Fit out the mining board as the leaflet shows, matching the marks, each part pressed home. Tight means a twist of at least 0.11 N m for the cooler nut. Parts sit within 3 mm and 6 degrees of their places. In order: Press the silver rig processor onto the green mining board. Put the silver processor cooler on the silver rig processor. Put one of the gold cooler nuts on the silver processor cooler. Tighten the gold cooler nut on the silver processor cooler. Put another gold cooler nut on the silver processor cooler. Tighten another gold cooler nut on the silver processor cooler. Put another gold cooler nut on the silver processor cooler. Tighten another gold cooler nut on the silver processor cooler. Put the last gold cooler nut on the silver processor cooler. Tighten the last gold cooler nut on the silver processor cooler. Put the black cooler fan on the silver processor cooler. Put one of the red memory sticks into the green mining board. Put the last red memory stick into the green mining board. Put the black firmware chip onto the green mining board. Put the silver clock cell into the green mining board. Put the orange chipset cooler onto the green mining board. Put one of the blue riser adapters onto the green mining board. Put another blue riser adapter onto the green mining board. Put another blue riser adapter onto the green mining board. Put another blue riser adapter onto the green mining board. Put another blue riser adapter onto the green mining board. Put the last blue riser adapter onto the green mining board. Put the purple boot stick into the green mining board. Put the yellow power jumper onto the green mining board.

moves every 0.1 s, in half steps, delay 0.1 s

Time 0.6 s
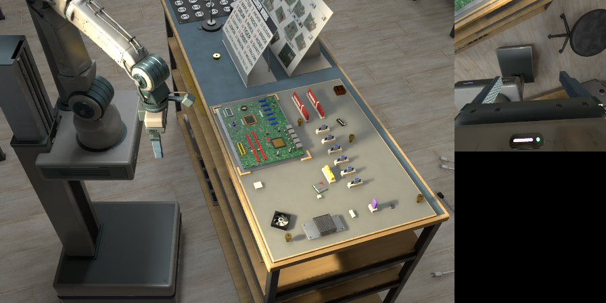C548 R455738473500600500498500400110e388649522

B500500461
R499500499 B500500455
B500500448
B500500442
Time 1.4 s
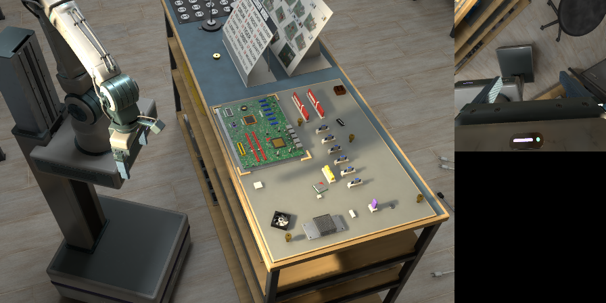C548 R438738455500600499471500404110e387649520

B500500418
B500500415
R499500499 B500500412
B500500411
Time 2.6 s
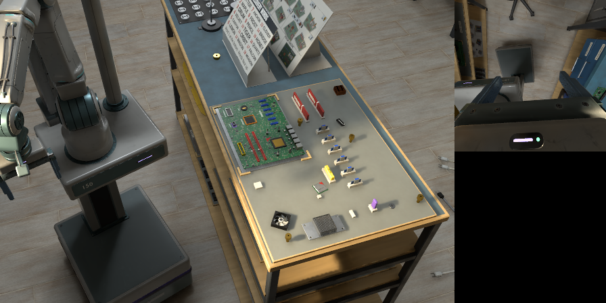C548 R374738435500600499413500451110e382649518

B500500427
B500500432
B500500437
B500500444
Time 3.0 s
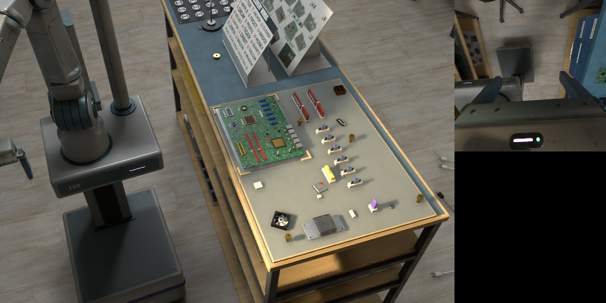C548 R356738439500600499405500470110e381649518

B500500450
R503500500 B500500457
B500500464
B500500471
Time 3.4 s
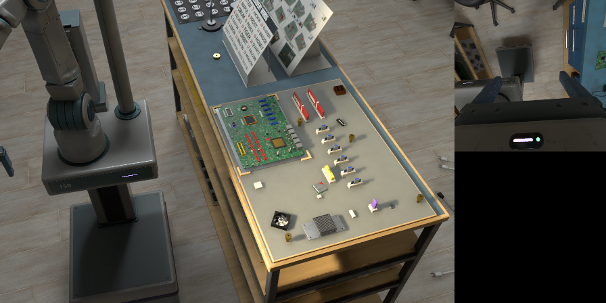C548 R345738442500600499402500482110e380649518

B500500479
B500500486
R501500499
hold
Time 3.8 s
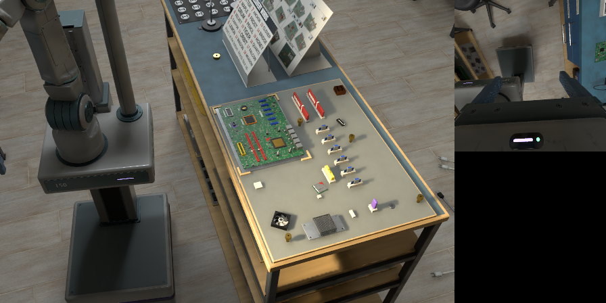C548 R340738445500600499401500488110e380649518

hold
hold
hold
B501500502
B502500507
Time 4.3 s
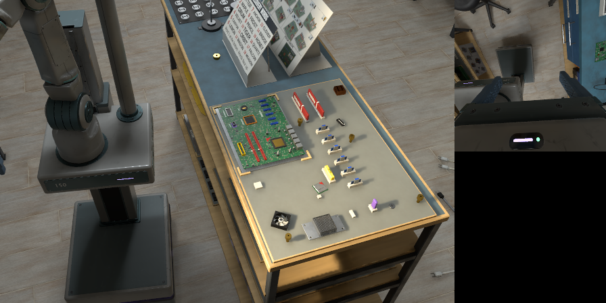C548 R340738445500600499401500489110e380649518

B503500515
B505500523
B507500529
R501500499 B508500535
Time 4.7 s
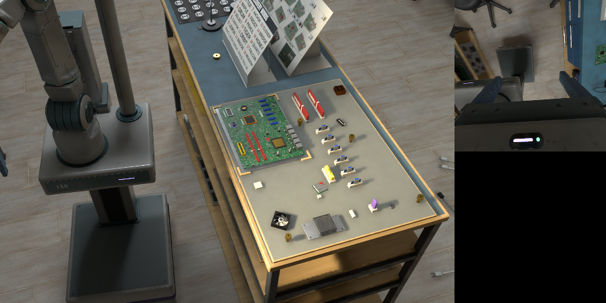C548 R343738442500600499401500485110e380649517

B509500541
B511500546
B513501551
B514501557
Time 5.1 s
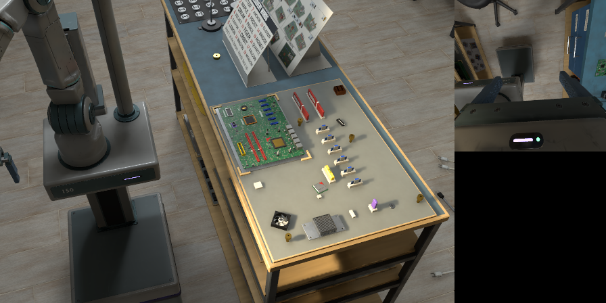C548 R353738435500600499403500474110e382649513

B515501563
B516501567
R501500499 B517501571
B518501575
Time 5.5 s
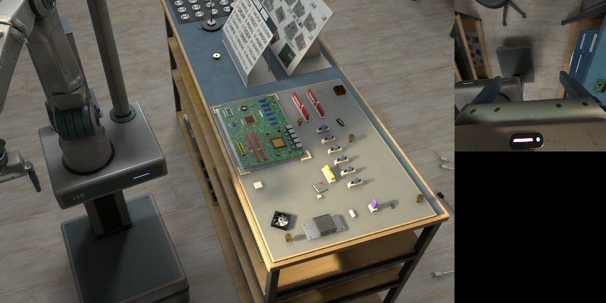C548 R373738424500600499410500456110e386649506

B518501579
B519502582
B520502585
B521502587
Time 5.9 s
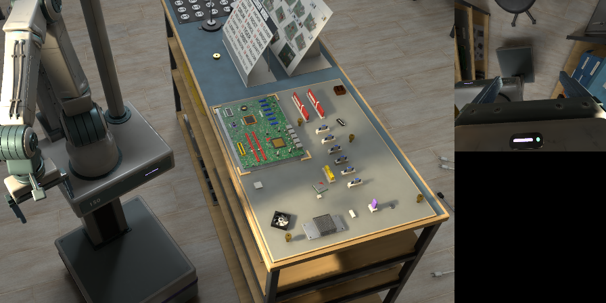C548 R394738418500600499421500439110e390649501

B521502588
B521502589
B521502590
B522502590
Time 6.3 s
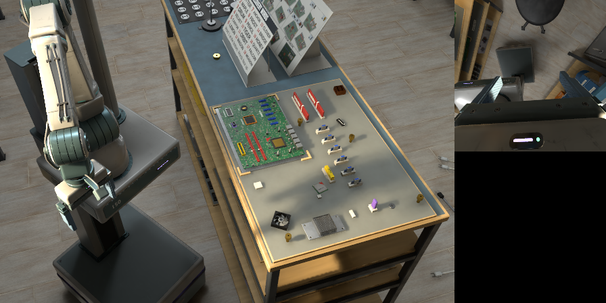C548 R423738416500600499438500421110e398649496

B522502590
B521502589
B521502588
B521502587
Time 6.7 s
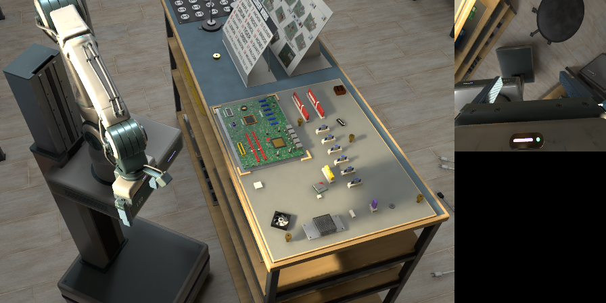C548 R451738422500600499461500408110e407649492

B520502584
B519502582
B519502578
B518502575
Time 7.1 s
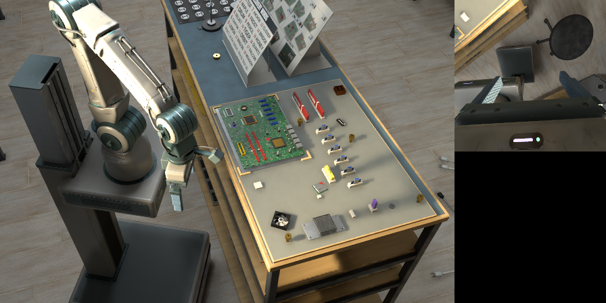C548 R476738434500600500484500401110e416649491

B517502571
B516502567
B515502562
R500500500 B514502557
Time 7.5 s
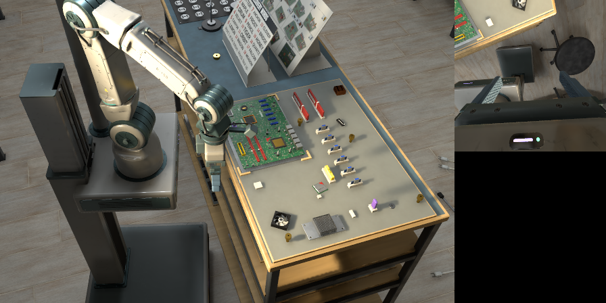C548 R497738450500600500508500400110e426649493

B512502552
B511501547
B510501541
B509501536
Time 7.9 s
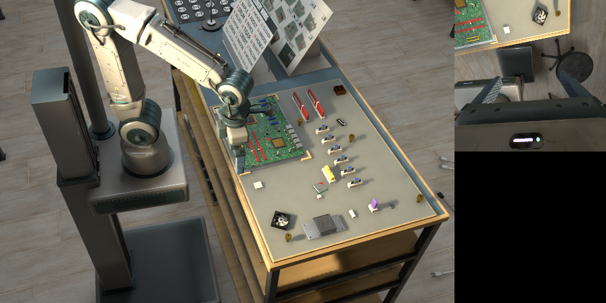C548 R507738463501600500522500402110e431649494

B507501530
R499500499 B505501523
B503501517
B502501511
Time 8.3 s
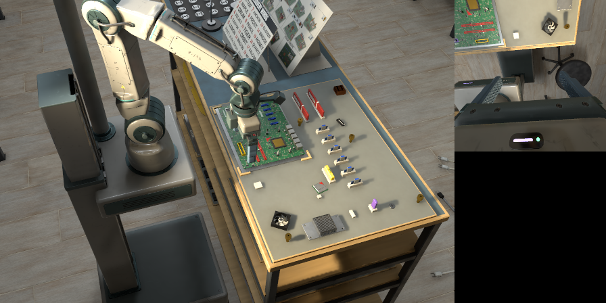C548 R512738470501600500529500404110e433649495

hold
hold
hold
B500500500
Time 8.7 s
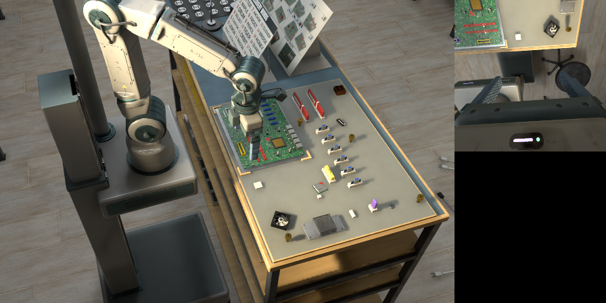C548 R513738471501600500531500405110e433649496

R507502502
R524506502497500500500
R545516505494500500500
R563526510493500501500
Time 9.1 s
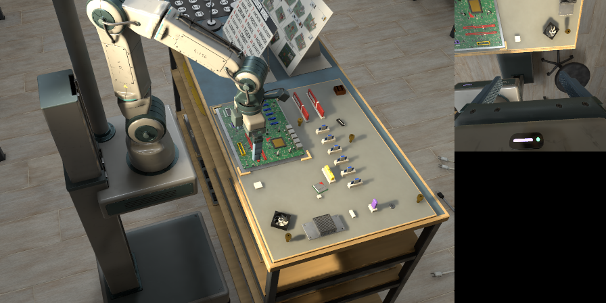C548 R516738472501600498531498405110e435649496

R577538513
R587550518497500500500e603508509
R590560521500500500500e605514499
R583566522503500500500e600520487
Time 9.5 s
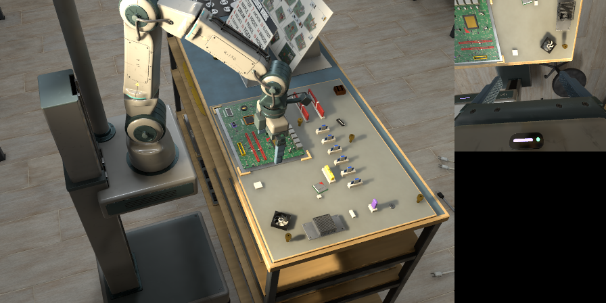C548 R532747475500600495531496405110e453649498

R573564523507500499500e586522484
R554552521e563520483
R535534514506500497500
R518516508
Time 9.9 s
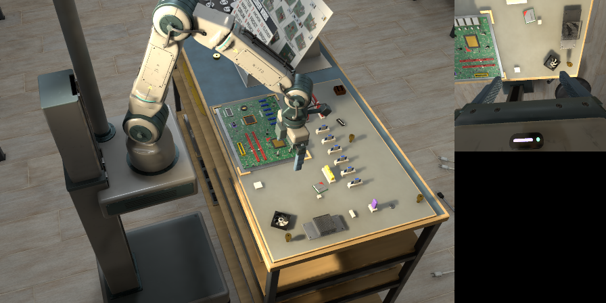C548 R545759479500600499531499405110e471654495

hold
R500500500
hold
hold
R514488503500498500460
